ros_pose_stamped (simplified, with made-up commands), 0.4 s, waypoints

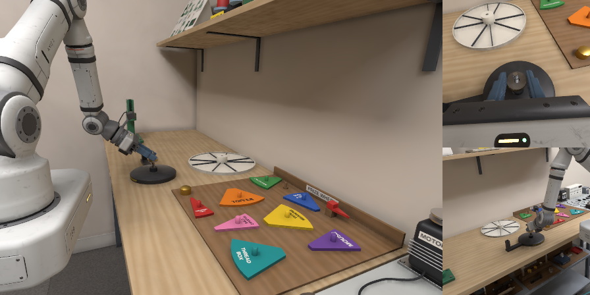R 334 426 81, 82 1 -58, 0 -100 0, 35. Camera 315 -546 374, 27 93 -26, 96 -27 3
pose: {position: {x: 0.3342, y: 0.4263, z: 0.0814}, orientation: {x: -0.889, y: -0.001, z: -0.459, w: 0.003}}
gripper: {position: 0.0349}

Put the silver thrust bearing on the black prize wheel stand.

pose: {position: {x: 0.3343, y: 0.4264, z: 0.0709}, orientation: {x: -0.888, y: -0.001, z: -0.459, w: 0.003}}
gripper: {position: 0.0249}
